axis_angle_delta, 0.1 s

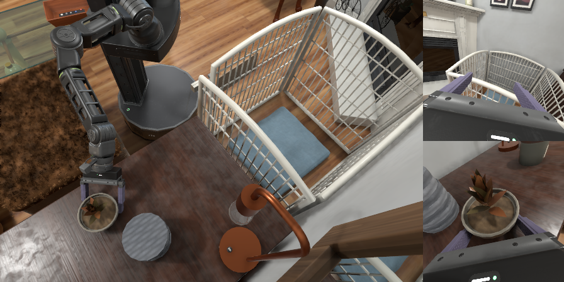R 100 -932 20, 5 -75 -66, -100 -6 0, 107. L 522 209 219, 85 -40 -33, -44 -89 -6, 110. Camera 441 -1070 928, -1 44 -90, 99 13 6

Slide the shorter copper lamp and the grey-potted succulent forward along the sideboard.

right position: -1.7 -2.2 0.0; rotation: -0.20 0.05 -0.98 1.8; gripper: 8.5
left position: 0.0 0.0 0.0
